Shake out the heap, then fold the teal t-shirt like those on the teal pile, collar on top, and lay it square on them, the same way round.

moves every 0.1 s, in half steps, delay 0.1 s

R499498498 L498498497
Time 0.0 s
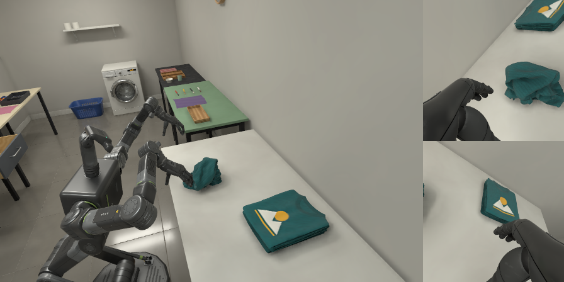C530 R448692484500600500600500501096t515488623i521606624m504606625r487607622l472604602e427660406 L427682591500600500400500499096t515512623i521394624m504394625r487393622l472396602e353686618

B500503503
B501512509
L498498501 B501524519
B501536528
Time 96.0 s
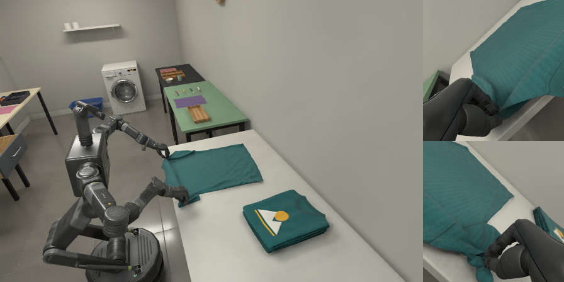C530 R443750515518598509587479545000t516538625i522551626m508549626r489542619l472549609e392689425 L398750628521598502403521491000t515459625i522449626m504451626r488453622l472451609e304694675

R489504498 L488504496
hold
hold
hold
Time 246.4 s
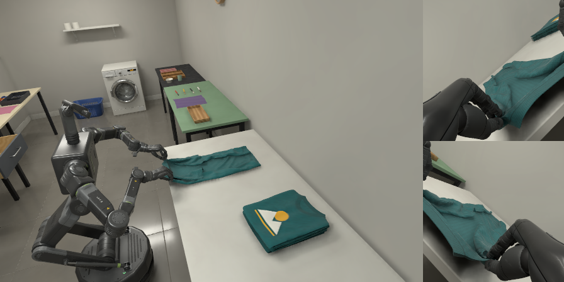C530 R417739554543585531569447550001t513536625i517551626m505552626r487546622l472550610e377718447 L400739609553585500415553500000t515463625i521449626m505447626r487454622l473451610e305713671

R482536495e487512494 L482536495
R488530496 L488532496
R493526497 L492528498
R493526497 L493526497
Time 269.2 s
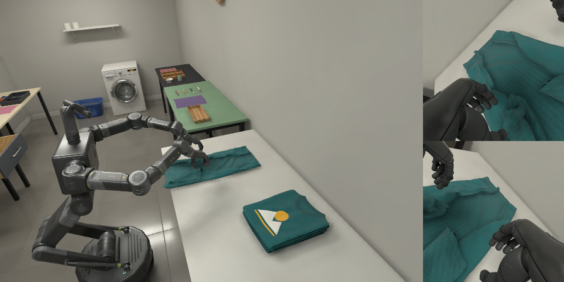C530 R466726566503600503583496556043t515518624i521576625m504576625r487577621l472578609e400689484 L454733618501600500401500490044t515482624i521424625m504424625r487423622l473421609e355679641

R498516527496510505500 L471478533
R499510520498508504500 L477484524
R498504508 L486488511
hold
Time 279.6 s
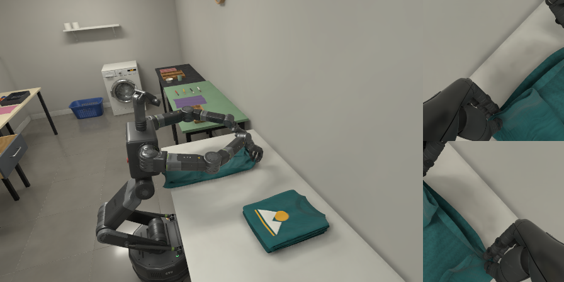C530 R555743599496600497586505550000t514533624i524545624m505547626r487547622l472549609e486695526 L540743648495600500401495489000t515464624i521450626m504452625r487453622l472451610e442683667

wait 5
R497496499 L494496499
R489488498 L488488496
R480476494502500499500 L478478495
R466464488 L466464491501500497500
R458454487501500497500 L456452488
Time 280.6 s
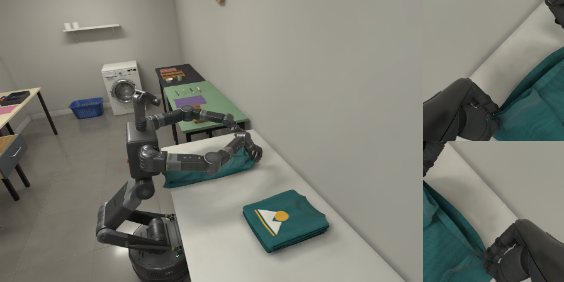C530 R553741599496600497586505550000t514533624i524545624m505547626r487547622l472549609e486695524 L538741648495600500401495489000t515464624i521450626m504452625r487453622l472451610e441682669

R453450485501500497500 L453448485501500497500
R453448485 L450448485
R453450485502500499500 L450450485499500498500e472466530
R455448486503500498500 L453450485501500497500
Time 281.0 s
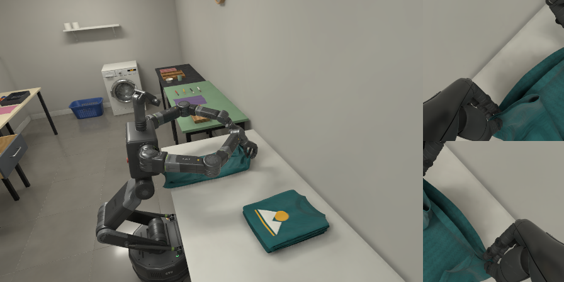C530 R544732596498600498587503550000t514533624i524545624m505547626r487547622l472549609e486692515 L529732645497600500401497489000t515464624i521450626m504452625r487453622l472451610e435676677

R454450484502500496500 L454450487501500497500
R453452485 L451452486501500497500
R453450485501500497500e499478472 L453450485500500496500
R453448485502500496500e498476471 L453448485
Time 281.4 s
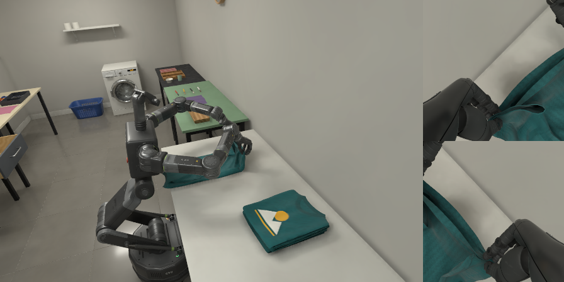C530 R536722593500600500587500550000t514533624i524545624m505547626r487547622l472549609e486689508 L520722643500600500401500489000t515464624i521450626m504452625r487453622l472451610e429670683

R453448485 L451448486501502497500
R453450485503500498500 L451448486500502496500
R453450485503500498500 L450450485500500496500e470470517
R454452484502500496500 L453452485501500497500
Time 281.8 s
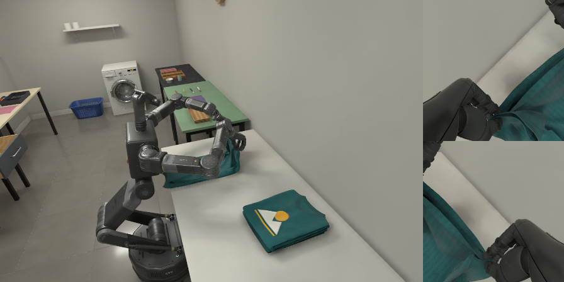C530 R526712590502600501587497550000t514533624i524545624m505547626r487547622l472549609e485685502 L510712640503600500401503490000t515464624i521450626m504452625r487453622l472451610e423665688

R461458487 L461458487501500497500
R470470491 L472472490
R483482496 L485484495
hold
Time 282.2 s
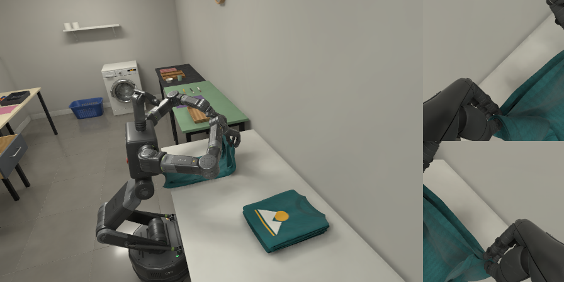C530 R519704588505600503587495550000t514533624i524545624m505547626r487547622l472549609e485681499 L503704637505600500401505489000t515464624i521450626m504452625r487453622l472451610e418660690

hold
hold
hold
hold
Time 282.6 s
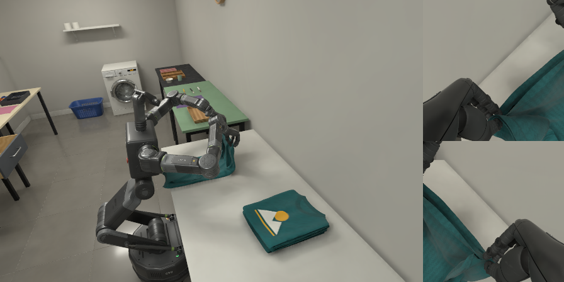C530 R518704588504600502587495550000t514533624i524545624m505547626r487547622l472549609e485681499 L502704637505600500401505489000t515464624i521450626m504452625r487453622l472451610e418660690

hold
L497498499
hold
hold
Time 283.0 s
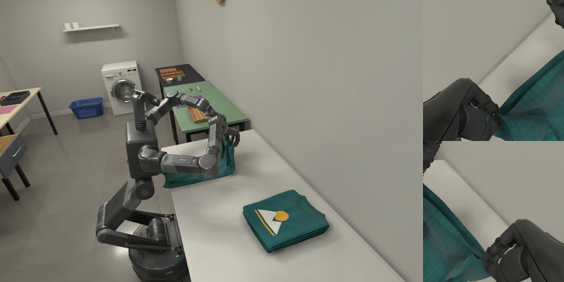C530 R518704588504600502587495550000t514533624i524545624m505547626r487547622l472549609e485681499 L502704637505600500401505490000t515464624i521450626m504452625r487453622l472451610e418660690

hold
hold
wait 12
R496496498 L496496498
R490490495501500497500 L491488497501496497500
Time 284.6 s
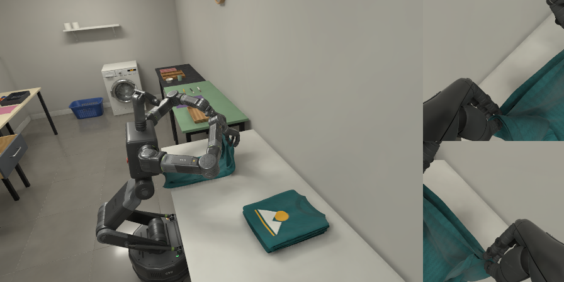C530 R518704588504600502587495550000t514533624i524545624m505547626r487547622l472549609e485681499 L502704637505600500401505490000t515464624i521450626m504452625r487453622l472451610e418660690

R481480493502498496500 L480478494502492496500
R467466490504498495500 L467466490503488493500
R458456487503498493500 L457456485503486493500
R453452485503500493500 L453452485503484493500
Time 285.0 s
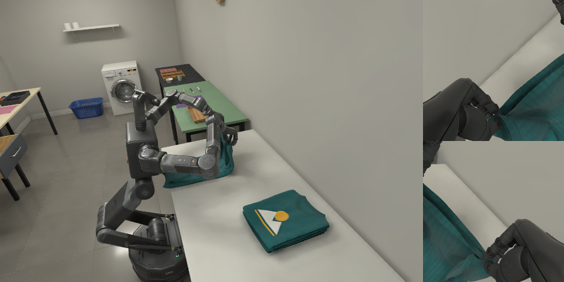C530 R514699586507600504586492551000t514533624i524545624m505547626r487547622l472549609e484680497 L498699636508600502402508484000t515464624i521450626m504452625r487453622l472451610e417658690

R453452485503498493500 L453452485503482493500
R455454486506498494500e492474484 L455454486503482493500e487462491
R455452486505498492500 L454454484503484493500
R454452484503498493500 L454454484503484493500
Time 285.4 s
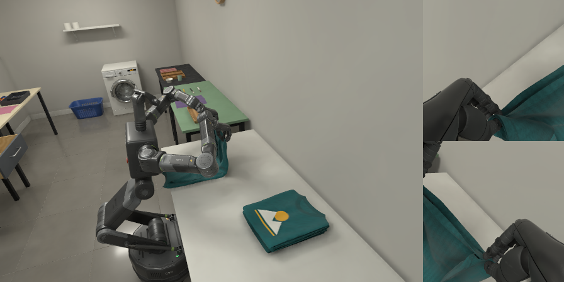C530 R505690584512599507585486551000t514533624i524545624m505547626r487547622l472549609e483676494 L489690633513599505405514472000t515464624i521450626m504452625r487453622l472451610e414652689

R453454485503498493500 L454454484503484493500
R455454486504500495500 L454452484503482493500
R455454486504500495500 L454452484503482493500
R454452484503498493500 L453452485503482493500
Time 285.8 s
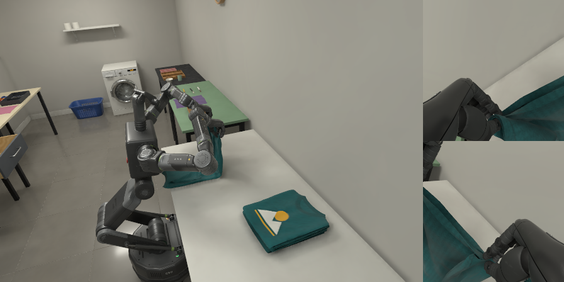C530 R497681581516598510584481551000t514533624i524545624m505547626r487547622l472549609e482671492 L481681630517598508410519462000t514463624i521450626m504452625r487453622l472451610e412645687

R453454485503498493500 L455454486503484493500t503481493
R462462489504498495500 L462462489501486494500
R472472494 L471472492502490496500
R486484497502500499500 L485484495
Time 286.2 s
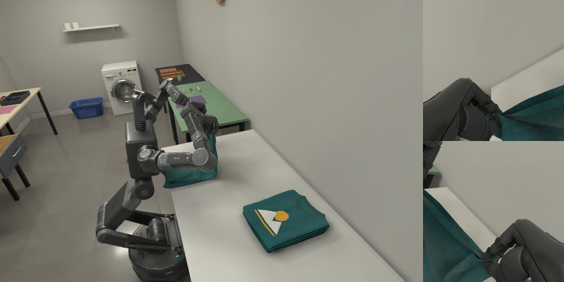C530 R489673578520597513582476551000t514533624i524545624m505547626r487547622l472549609e480666491 L473673628520597512415523452000t514463624i521450626m504452625r487453622l472451610e410638684

L494494499500498500500
hold
hold
R497498499 L497498499
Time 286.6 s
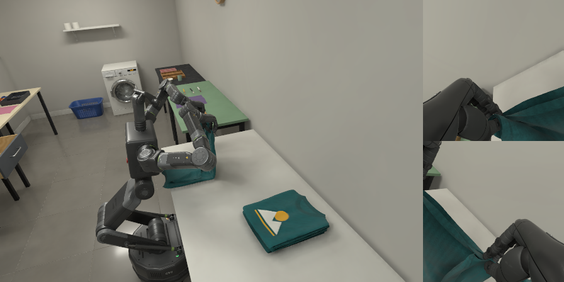C530 R488672578520597513582476551000t514533624i524545624m505547626r487547622l472549609e480665491 L472672628521597512416524451000t514463624i521450626m504452625r487453622l472451610e410637683

hold
hold
hold
hold
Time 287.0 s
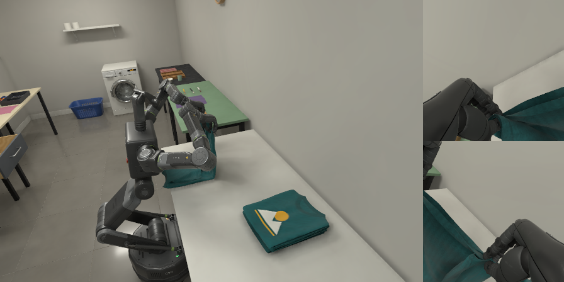C530 R488672578520597513582476551000t514533624i524545624m505547626r487547622l472549609e480665491 L472672628521597512416524451000t514463624i521450626m504452625r487453622l472451610e410637683

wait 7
R494500499502500496500 L494500499502504496500
R491502497503500493500 L491502497503508493500e488498508
R487506494505500490500 L487506494505514490500
R484508494509500487500 L484506494506518487500
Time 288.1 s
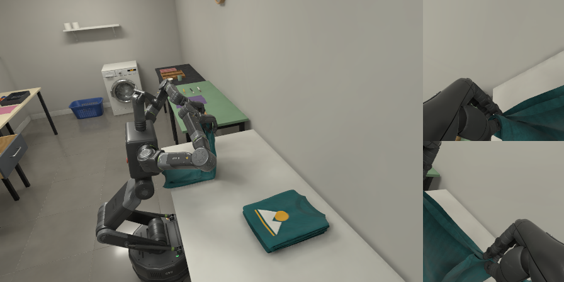C530 R487673578522596514582474551000t514534624i524545624m505547626r487547622l472549609e480665490 L471672628523597513415526454000t514463624i521450626m504452625r487453622l472451610e409637683

R483510492510500486500 L482510495506520484500
R484508494509500487500 L482510495506520484500
R487506494507500488500 L485508495504516488500
R490506495505500492500 L488504496503512491500
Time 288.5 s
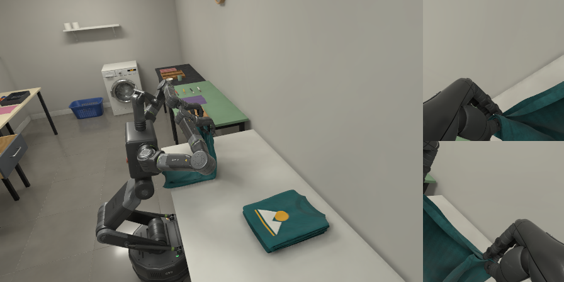C530 R485674577531593520579463549000t514534624i524545624m505547626r487547622l472549609e479668487 L469674626534593513413537466000t514463624i521450626m504452625r487453622l472451610e406639687

hold
L497500499i498513494
hold
hold
